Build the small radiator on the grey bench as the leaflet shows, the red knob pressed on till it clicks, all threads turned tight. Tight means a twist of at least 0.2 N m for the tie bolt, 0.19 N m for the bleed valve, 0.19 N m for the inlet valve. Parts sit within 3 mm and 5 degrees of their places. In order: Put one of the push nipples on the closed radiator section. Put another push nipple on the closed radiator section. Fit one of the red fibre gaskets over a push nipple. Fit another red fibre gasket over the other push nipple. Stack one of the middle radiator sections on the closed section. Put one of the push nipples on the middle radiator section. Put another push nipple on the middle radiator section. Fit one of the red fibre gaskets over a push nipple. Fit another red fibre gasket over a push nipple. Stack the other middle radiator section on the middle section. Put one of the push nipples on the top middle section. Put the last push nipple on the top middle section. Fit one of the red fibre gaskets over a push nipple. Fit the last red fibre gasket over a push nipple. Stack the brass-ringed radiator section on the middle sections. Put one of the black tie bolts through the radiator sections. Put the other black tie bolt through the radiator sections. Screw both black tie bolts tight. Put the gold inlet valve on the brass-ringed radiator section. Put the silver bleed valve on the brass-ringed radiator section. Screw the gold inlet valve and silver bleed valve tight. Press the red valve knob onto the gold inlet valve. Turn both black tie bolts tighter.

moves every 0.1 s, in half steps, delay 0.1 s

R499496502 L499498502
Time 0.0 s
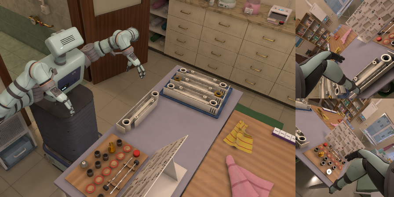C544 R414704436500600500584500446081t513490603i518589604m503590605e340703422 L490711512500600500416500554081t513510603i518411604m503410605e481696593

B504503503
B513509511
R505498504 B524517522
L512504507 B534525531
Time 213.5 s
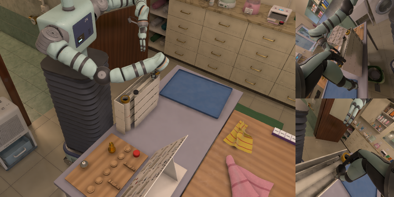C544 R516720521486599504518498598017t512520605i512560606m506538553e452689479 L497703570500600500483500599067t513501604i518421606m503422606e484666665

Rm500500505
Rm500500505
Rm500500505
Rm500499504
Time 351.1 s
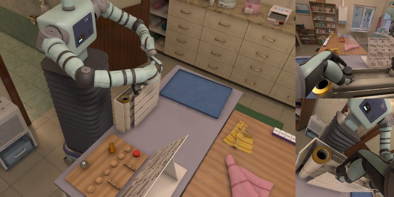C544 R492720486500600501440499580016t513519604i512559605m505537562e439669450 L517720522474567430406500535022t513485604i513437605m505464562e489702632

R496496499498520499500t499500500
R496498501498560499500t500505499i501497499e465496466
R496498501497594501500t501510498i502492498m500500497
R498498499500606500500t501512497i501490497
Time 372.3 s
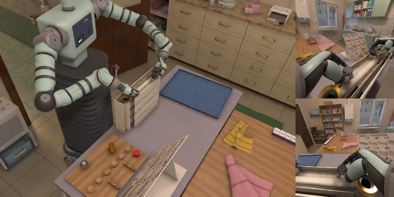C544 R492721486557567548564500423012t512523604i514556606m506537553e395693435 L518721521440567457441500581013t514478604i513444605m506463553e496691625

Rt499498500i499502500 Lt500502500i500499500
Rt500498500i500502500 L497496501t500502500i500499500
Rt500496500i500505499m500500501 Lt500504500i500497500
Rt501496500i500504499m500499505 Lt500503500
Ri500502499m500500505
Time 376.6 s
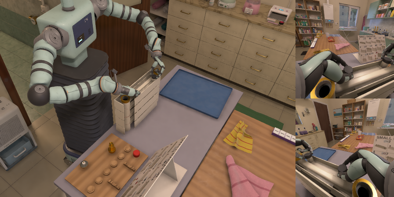C544 R492721486538568563586501448010t510524604i512557605m506537556e394680430 L518721522456567440419500559011t514478604i514445605m506464557e497685632

R495498502500540500500 L501496498500540500500
R497498503498538499500m500501498 L500496500500538500500
R497498503499524497500 L500496500500524500500
L497496501m500499499
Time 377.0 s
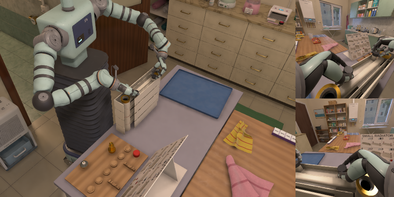C544 R492721486554567550567500426010t510524604i512557605m506537554e395692435 L518721521442567455439500579011t515478604i513446605m506464554e497688626

R497498501500504500500
Rt507526490
hold
hold
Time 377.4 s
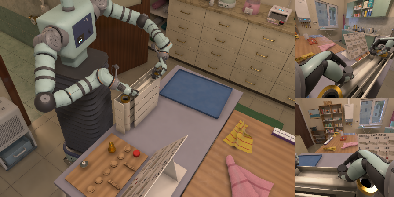C544 R492721486557567548564500423010t510524604i512557605m506538553e395694435 L518721521440567456441500581012t515479604i513446605m506463553e497688625

Rt504514496i503485496 L497494503t500486496i502513496
Rt499500500i500499500 Lt500501500i500501500
Rt500499500i500501500 Li500499500
Rt500499500i499501500 Lt500502500i500499500
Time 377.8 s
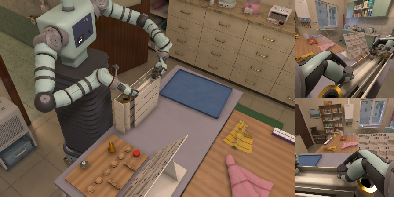C544 R492721486557567548564500423012t510523604i513558606m506538553e395694435 L518721521440567457441500581014t515480604i513444605m506463553e497688625

Rt500499500i500502500 Lt500502500i500499500
Rt500498500i500502500 Lt500503500i500498500
Rt501495500i500504500m500499503 Lt500503500i500497500
Rt502495500m500499506 Li501497500
Ri500501499m499499507 Lt500502500i501499500m500500502
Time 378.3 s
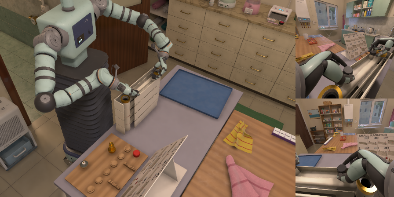C544 R492721486557567547564500423018t510519604i512562606m506537554e395694435 L518721521440567457442500581019t515483604i513441605m506463553e497688625

Rt502499500 Lt499501500i500499500m500500505
Ri500499500m500500504 Lt498500500
Rm500500502 Li499499500m500500505
Rm500500502 Lt499499500m500500505
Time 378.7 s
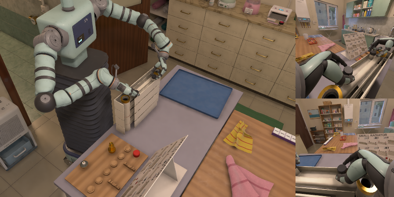C544 R492721486557567547564500423020t512517604i512562605m505536561e395694436 L518721521440567457442500581021t514484604i513440605m506463558e497688625

hold
hold
hold
R500496500500482500500e496470488 L497498503500484500500
R501498498500466500500 L496498505500466500500
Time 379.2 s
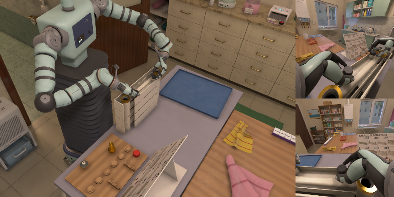C544 R492721486557567547564500423019t512517604i512562605m505536562e395694436 L518721521440567457442500581020t513483604i513439605m506463562e497688625

R501496498500462500500 L494498504500462500500
R500496500500462500500 L494498504500462500500
R501496498500462500500 L492496504498462499500e500490519
R503498499500460500500 L492498504498464499500
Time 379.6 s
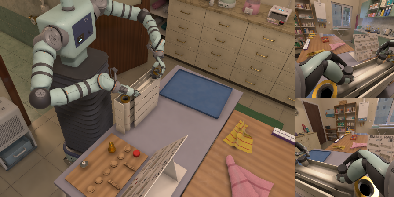C544 R492721486542567561582500443019t512517604i512562605m505536562e393683431 L518721522454568442422500562020t513483604i513439605m506463562e498682631

R502498501500460500500 L494498504500462500500
R502494501500464500500e542414496 L497496503500462500500
R501494498500480500500 L499496504498476499500
R499494497500494500500
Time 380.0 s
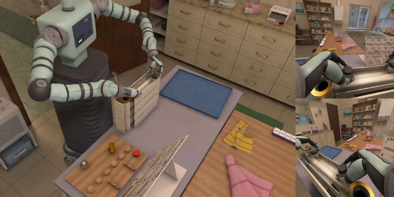C544 R492721486522567571595500470019t512517604i512562605m505536562e399668429 L517721522472567432407500538020t513483604i513439605m506463562e494691634

L497498501
Rt500502501i500496500 Lt500497500i500502500
R499498504t500504501i500494500 Lt500495500i500505500
Rt500504500i500494500
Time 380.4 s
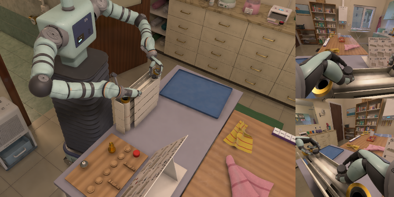C544 R492721485521567571596500472019t512517604i512561606m505536562e400665429 L517721522474567430406500535019t513483604i513439605m506463562e493693634

Rt500506500i500494500 Lt499496500i500505500
Rt500502499i500497499 Lt499501500i500505500
Rt501511497i502488496m500500499 Lt500490498i501509498m500500499
Rt503521493i504478492m500500497 Lt502480493i503519493m500500497
Rt503528489i505472488 Lt503471489i505526489
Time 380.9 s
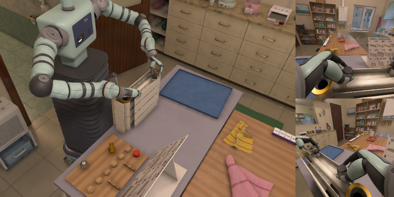C544 R492721485520567571596500472012t512522604i513556605m505536562e400665429 L517721522474567430406500535013t513479604i513444605m506463562e493693634

R496496505500502500500m500500497 L497496501500502500500m500500497
R494496506500514500500m500500497 L499496502500516500500t503472489i505526489m500500497
R494498506500530500500t503526490 L500498500500532500500
R494498504498538499500m500500497 L500498500500538500500m500500497
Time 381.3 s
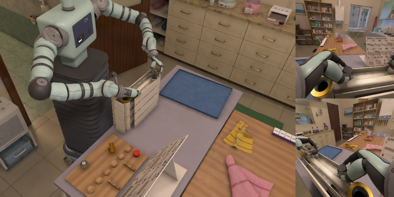C544 R492721486526567569594501465010t512524604i513556605m505536558e398669429 L517721522468567433410500543011t514478604i513445605m506463558e494690634

R494496504499538497500 L500496500500538500500e528430482
R494498504501540498500 L502496501502536501500
R495498502501538498500t507524491m500500498 L502496501500534500500t500472489m500500498
R497496503499524497500 L500494500500524500500
